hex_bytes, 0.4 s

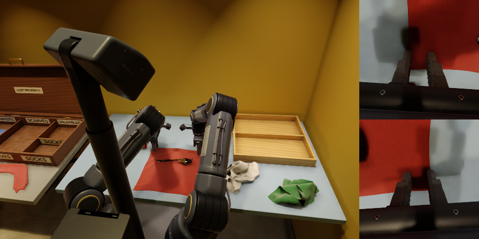R 50 837 929, 0 100 0, 17 0 98, 22. L -191 836 974, 0 100 0, -17 0 -98, 22. Base. Camera 1634, -4 56 83, 100 7 0

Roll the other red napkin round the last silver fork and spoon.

8057FC845800800800D9A7F87FE848800800800D8E800800800
